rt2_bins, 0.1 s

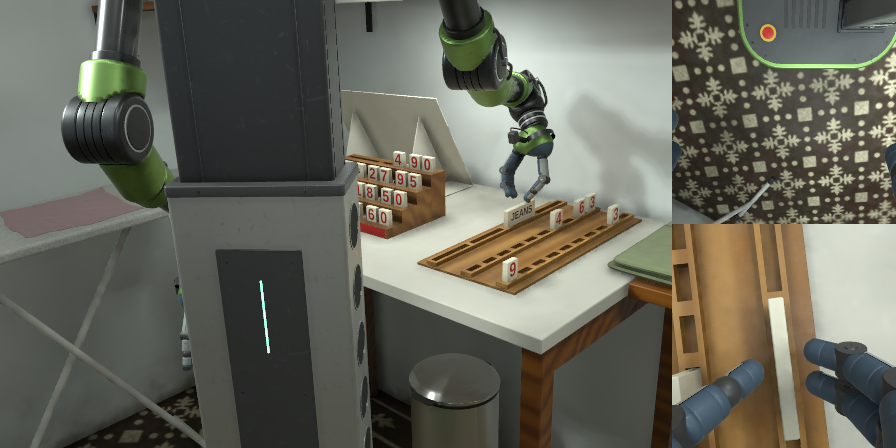R 508 -389 941, -25 25 -93, 62 78 4, 26, tips 0 -22 146, 12 21 147, -12 21 147. L 92 221 773, 3 0 -100, -100 9 -3, 126, tips 0 75 145, 12 -74 147, -12 -74 147. Base. Camera -996 -288 1398, 92 20 -33, 19 -98 -7

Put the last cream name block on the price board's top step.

0 128 127 120 127 129 128 206 128 130 128 128 127 128 128 127 128 128 128 128 128 128 128 0 128 128 128 128 128 128 128 128 128 128 128 128
